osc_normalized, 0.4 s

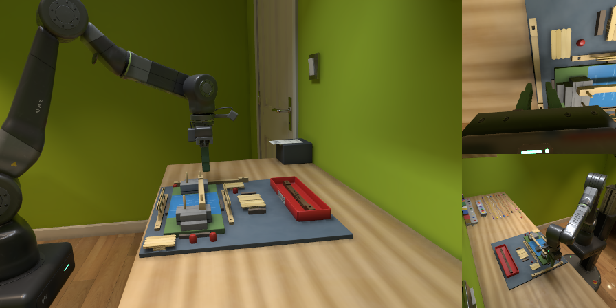R 549 182 916, 0 0 -100, -1 -100 0, 25. Base. Camera 529 -765 1148, 10 97 -21, 99 -11 -4

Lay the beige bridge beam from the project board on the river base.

[-0.008, 0.009, -0.092, -0.011, -0.004, -0.017, 0.55, 0.000, 0.000, 0.000]
